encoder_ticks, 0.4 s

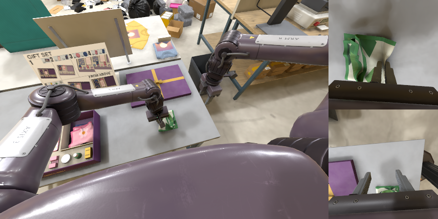R joints 109 63 -123 110 -72 3 44, 432 -312 160, 0 0 -100, -100 -2 0, 59. L joints 74 3 -107 76 -64 -11 -16, 422 -66 17, 0 -8 -100, -1 100 -8, 7. Torso joints 813. Base. Head -14 60. Camera 120 -19 687, 48 -12 -87, -24 -97 0
3283,2761,652,3297,1228,2077,2551,59,2886,2078,832,2914,1318,1928,1862,7,813,0,0,2048,1888,2731

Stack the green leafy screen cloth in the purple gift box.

3283,2761,651,3297,1228,2078,2551,59,2898,2063,837,2913,1290,1927,1880,7,813,0,0,2048,1887,2731
